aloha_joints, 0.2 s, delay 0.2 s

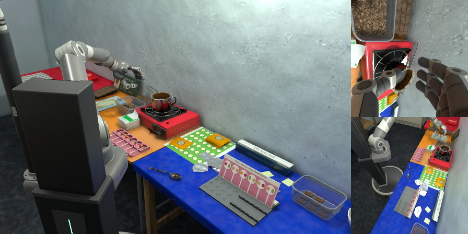R joints -38 54 -35 66 -36 53 53, 855 78 270, 52 -53 -67, 61 -32 73, 32, tips 0 -29 176, 30 26 178, 0 26 178, -30 26 178. Torso joints 631. Base. Camera -798 -481 917, 87 17 -46, 18 -98 -1
[-0.659, 0.940, -0.614, 1.160, -0.624, 0.929, 0.922, 0.21, 0.000, -0.029, 0.176, 0.030, 0.026, 0.178, 0.000, 0.026, 0.178, -0.030, 0.026, 0.178, 0.631, 0.000, 0.000, 0.000]

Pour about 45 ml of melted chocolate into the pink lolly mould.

[-0.770, 1.048, -0.763, 1.229, -0.705, 0.793, 1.182, 0.21, 0.000, -0.029, 0.176, 0.030, 0.027, 0.178, 0.000, 0.027, 0.178, -0.030, 0.027, 0.178, 0.631, 0.000, 0.000, 0.000]
